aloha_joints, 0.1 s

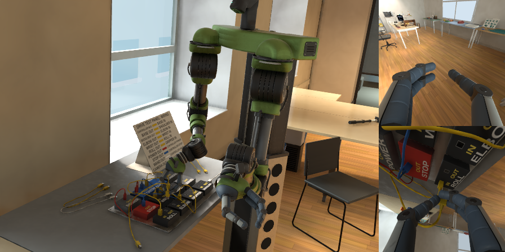R joints -59 -47 129 -61 -66 -57, 285 -115 127, 47 33 -82, -79 58 -22, 2, tips 0 -11 145, 12 2 142, -12 14 147. L joints 38 8 127 0 -63 99, 467 635 427, 16 93 -35, 98 -20 -8, 24, tips 0 21 145, 12 -20 147, -12 -20 146. Torso joints 751. Base. Camera 1066 1283 927, -50 -81 -29, -86 51 7
[0.667, 0.131, 2.211, 0.007, -1.094, 1.736, 0.19, 0.000, 0.021, 0.145, 0.012, -0.020, 0.147, -0.012, -0.020, 0.146, -1.028, -0.818, 2.247, -1.073, -1.147, -0.994, 0.02, 0.000, -0.011, 0.145, 0.012, 0.002, 0.142, -0.012, 0.014, 0.147, 0.751, 0.000, 0.000, 0.000]

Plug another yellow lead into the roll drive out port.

[0.667, 0.131, 2.211, 0.006, -1.093, 1.735, 0.19, 0.000, 0.022, 0.145, 0.012, -0.021, 0.147, -0.012, -0.020, 0.147, -1.044, -0.791, 2.126, -1.114, -1.117, -0.898, 0.00, 0.000, -0.004, 0.142, 0.012, 0.002, 0.142, -0.012, -0.003, 0.140, 0.751, 0.000, 0.000, 0.000]
